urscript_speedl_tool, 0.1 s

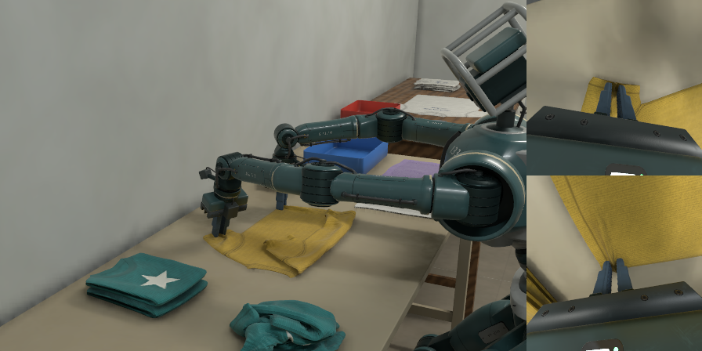R 56 661 1809, -5 100 3, -43 0 -90, 11. L -113 659 1602, -18 94 29, 84 -1 54, 11. Base. Camera 676, 0 30 95, 100 0 0

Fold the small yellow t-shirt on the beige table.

speedl(in_tool([0.000, 0.000, 0.000, 0.00, 0.00, 0.00]), a=5) # right
rq_move(231) # right
speedl(in_tool([0.000, 0.000, 0.000, 0.00, 0.00, 0.00]), a=5) # left
rq_move(229) # left
set_base([0.000, 0.000, 0.00])
